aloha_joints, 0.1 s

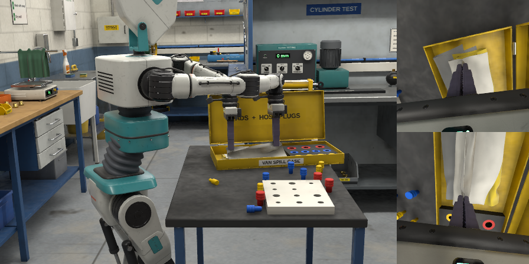R joints 87 13 -91 49 -94 92 -115, 596 -151 80, -5 -10 -99, 46 88 -11, 3. L joints 94 4 -104 83 101 -72 48, 430 -64 72, -5 -10 -99, 47 88 -11, 3. Torso joints 371. Base. Camera -621 -1687 576, 47 85 -22, 87 -49 -3
[1.649, 0.066, -1.816, 1.441, 1.755, -1.262, 0.843, 0.02, 1.511, 0.220, -1.591, 0.860, -1.645, 1.604, -2.013, 0.02, 0.371, 0.000, 0.000, 0.000]

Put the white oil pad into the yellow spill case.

[1.644, 0.083, -1.832, 1.445, 1.752, -1.248, 0.828, 0.04, 1.500, 0.181, -1.595, 0.807, -1.650, 1.591, -2.026, 0.00, 0.371, 0.000, 0.000, 0.000]
